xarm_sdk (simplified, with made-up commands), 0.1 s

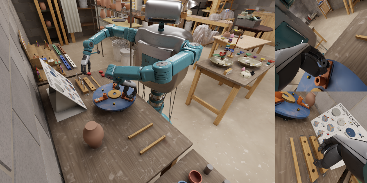R 399 -461 112, 0 0 -100, 92 39 0, 35, tips 15 22 124, 24 72 125, 6 71 126. L 387 20 120, -2 -1 -100, 92 -40 -1, 19, tips 12 -26 124, 24 -64 126, 6 -58 124. Base. Camera 910 509 706, -61 -50 -61, -65 76 3
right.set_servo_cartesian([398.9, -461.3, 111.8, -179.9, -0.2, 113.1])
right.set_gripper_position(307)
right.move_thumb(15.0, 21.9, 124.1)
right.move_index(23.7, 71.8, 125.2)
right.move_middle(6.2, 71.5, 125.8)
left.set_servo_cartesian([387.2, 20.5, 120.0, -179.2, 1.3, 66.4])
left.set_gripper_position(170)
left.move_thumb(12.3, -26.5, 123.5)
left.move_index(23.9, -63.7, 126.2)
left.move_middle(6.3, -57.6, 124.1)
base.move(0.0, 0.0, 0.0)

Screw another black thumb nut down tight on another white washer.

right.set_servo_cartesian([399.7, -460.5, 112.0, -179.8, -0.2, 113.1])
right.move_thumb(15.1, 21.3, 124.0)
right.move_index(23.7, 71.9, 125.2)
right.move_middle(6.2, 71.4, 125.8)
left.set_servo_cartesian([388.1, 21.5, 120.0, -179.2, 1.3, 66.4])
left.set_gripper_position(36)
left.move_thumb(21.3, -37.5, 121.5)
left.move_index(21.8, -52.1, 122.2)
left.move_middle(5.9, -54.3, 122.6)
